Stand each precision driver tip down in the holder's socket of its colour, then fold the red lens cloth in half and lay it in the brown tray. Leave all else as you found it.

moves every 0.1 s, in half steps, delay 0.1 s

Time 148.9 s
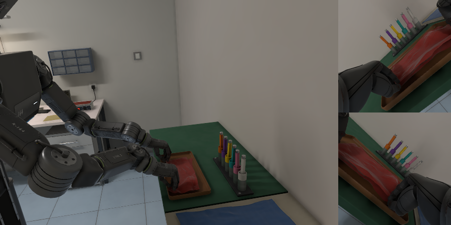C519 R493635436524597504596476514000t513526602i517534602m503536604r490539603l477540592e427571368 L485635482523597504404524486000t514465603i517453606m503455606r489460602l477458592e384594510

R504494500t500498501i501518503m500515501r499513501l498514501 L503492503t499509501i500493500m500491500r499486500l499484501
R504492500t500496502i500520503m500518501r500514500l501514501 L505492502t498512502i500491500m500489500r500483501l500487500
R504492500i499519500m500514500r501508499l501512500 L505492502t499513502i500491500m500491500r500490499
R504492500i499510500m500508500r501507499 L504492500t499507501r501495500l501495499
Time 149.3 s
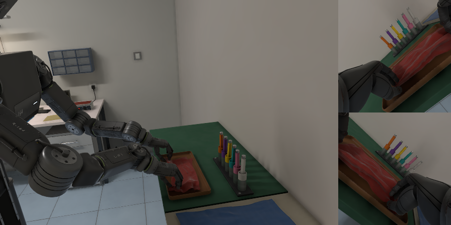C519 R494634436524597504596476514018t513523604i518554605m503553605r489552602l477554593e427570368 L486634483523597504404524486018t513475605i518445605m503445605r489444603l476445592e385594510

R503494501i500503500l500504499 Li500498500
Lr500499500
hold
Ll500499500
hold
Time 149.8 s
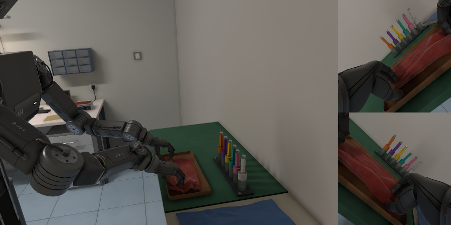C519 R495633436524597503596476514022t513522605i518557605m503557605r490557602l477558592e427570368 L487633482523597504404524486023t512478605i518443605m503443605r489443602l477441592e385594510

hold
R494482500 L496484500
R492464497500498500500 L492466501e502494516
R494440485499494498500 L490442513499506498500
R500426470501488497500e509454444 L493426529501514497500
R517426441502474495500 L502426562500526496500
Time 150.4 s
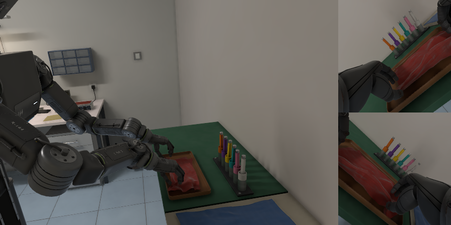C519 R494627435524597504596476515022t513522605i518557605m503557605r490557602l477558592e428567363 L486627483524597503404524487023t512478605i518443605m503443605r489443602l477441592e385592514

R533434417502464495500 L513434590500536494500
R545446404502458495500 L519444605500542494500
R545452405502458495500 L521450604500542494500
R539460421502466495500 L517458588500534494500
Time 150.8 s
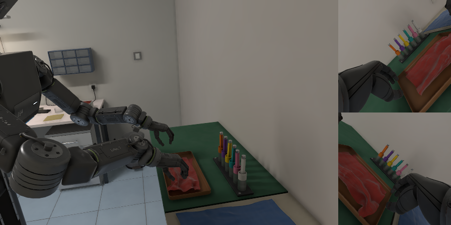C519 R500617422525596509590473533022t513522605i518557605m503557605r490557602l477558592e427556349 L488617497527596499404527507023t512478605i518443605m503443605r489443602l477441592e385584531

R528468441502476495500 L512468566498524494500
R516480465503486497500 L506480541
L501490519499506498500
hold
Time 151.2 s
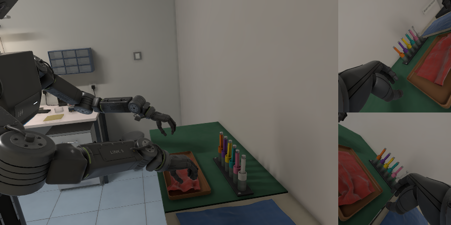C519 R504613413526596514584470545022t513522605i518557605m503557605r490557602l477558592e426550344 L491612507529596494406529519023t512478605i518443605m503443605r489443602l477441592e385577539

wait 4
R496500502
L497500497
R496500502
hold
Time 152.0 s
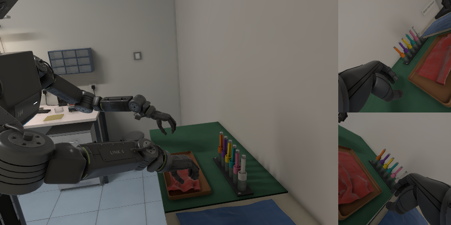C519 R504613413526595515584470545022t513522605i518557605m503557605r490557602l477558592e426550344 L491612507529596494406529520023t512478605i518443605m503443605r489443602l477441592e385577539

hold
R499504513499504498500t500498500i500502500m500502500r500503500l500503500 L504504490499496498500t500502500i500498500m500498500r500498500l500498500
R503512529500510496500t500492500i500508500m500508500r500508500l500508500 L512512476500490496500t500507500i500492500m500492500r500492500l500492500
R510524556501520493500t500491500i500509500m500509500r500509500l500508500e512550556 L523524456500480494500t500508500i500492500m500492500r500491500l500491500
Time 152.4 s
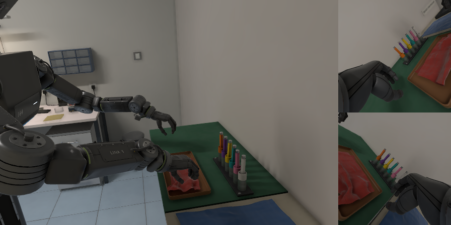C519 R505613415527595514585470544026t513520605i518559605m503559605r490560602l477561592e426552346 L491613506530595495406530518027t512480605i518441605m503441605r489440602l477439592e386579538

R516536580503530492500l500506500e517566584 L534536436501470491500
R521544602504538490500 L544546419500462489500
R521552613504542488500 L547554409499458487500i500499500m500499500
R519556605504538488500 L543556415499462487500
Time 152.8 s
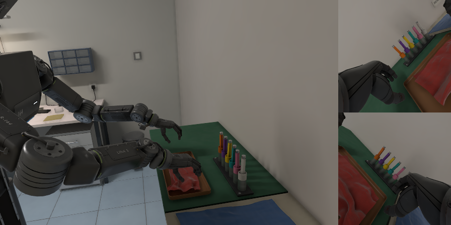C519 R508620429533594510590465527040t513513605i518566605m503566605r490566602l476567592e429564361 L499620495535594500406535500039t512486605i518435605m503435605r489434602l477432592e390588520

R514560585502532490500 L532560431501468491500
R506556556501522493500 L518556454501480493500
R501548530 L508548473
R498538512 L502540488
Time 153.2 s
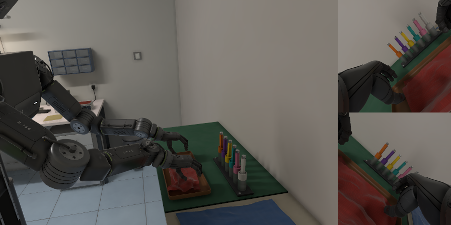C519 R511630440538592506591461514040t513513605i518566605m503566605r490566602l476567592e428572378 L503629486538592505409539487039t512487605i518435605m503435605r489433602l477432592e393591503

R500532504 L503532497
R505520502 L509520501
R510510502 L516508502
R513502501 L520502502
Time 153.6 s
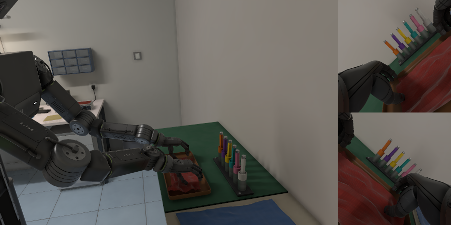C519 R512634441539592506591461513040t513513605i518566605m503566605r490566602l476567592e427574382 L505634486539592506409539487039t512487605i518435605m503435605r489433602l477432592e394591500

R515500500 L521500504
R516500502 L523500503
R516500502 L523498503t501500499
R516494502t500501500 L521492504
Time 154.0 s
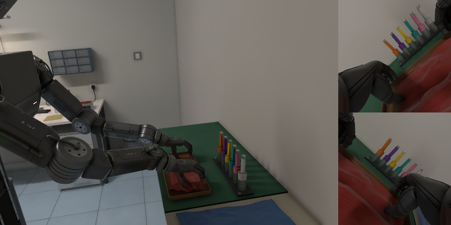C519 R514634441539592506591461513041t513513605i518566605m503566605r490566602l476567592e428573385 L508634486539592506409539487039t512487605i518435605m503435605r489433602l477432592e398588499

R513484501e513484505 L517482504t501501499
R504462500500500500500e514480488 L510462502t500501500
R493446499501500502500e515476468 L494446500501500502500
R467446494499500507500 L465446495499500507500e483508531
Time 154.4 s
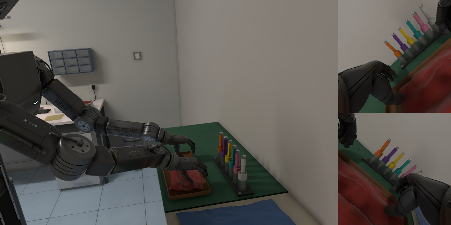C519 R516629441538592506591461513040t513513605i518566605m503566605r490566602l476567592e430571383 L511629487539592506409539487040t513488604i518435605m503435605r489433602l477432592e400587500

R442458491498500512500 L438458491499500513500e466518538
R426472489496500517500 L419472488497500519500e460516549
R419482488497500519500 L412484487497500519500e460516549
R429488490497498519500 L421490487497500519500
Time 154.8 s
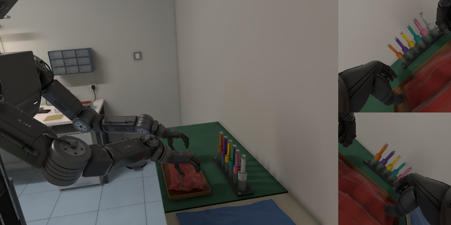C519 R506624440531595504594468513040t513513605i518566605m503566605r490566602l476567592e430569373 L500624485531595505406531486040t513488604i518435605m503435605r489433602l477432592e393590507

R440492492498498516500 L437494489497500514500
R463496494 L458496493
R479498496
hold
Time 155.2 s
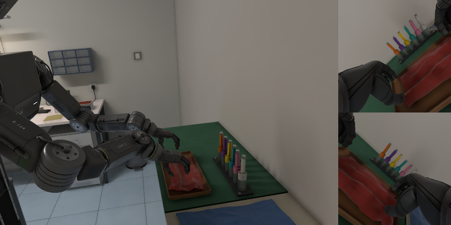C519 R498623439525597504596475514040t513513605i518566605m503566605r490566602l476567592e429569369 L492623484525597504404526486040t513488604i518435605m503435605r489433602l477432592e389592511

L496498502501500502500
R498498501
L498498501
hold
